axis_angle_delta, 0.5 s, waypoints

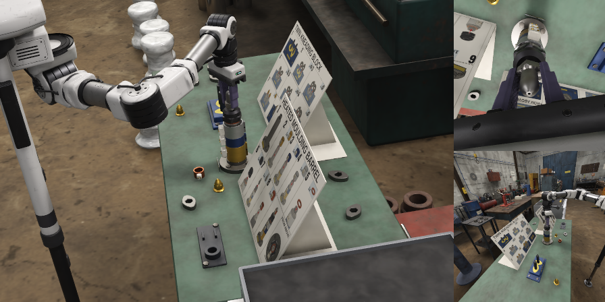R 679 -100 213, 0 0 -100, -26 97 0, 29. Base. Camera 128 -1751 1166, 25 80 -54, 93 -36 -10

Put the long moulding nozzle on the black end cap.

position: 0.0 0.0 -0.5; rotation: 0.01 0.00 -1.00 44.7; gripper: 0.0
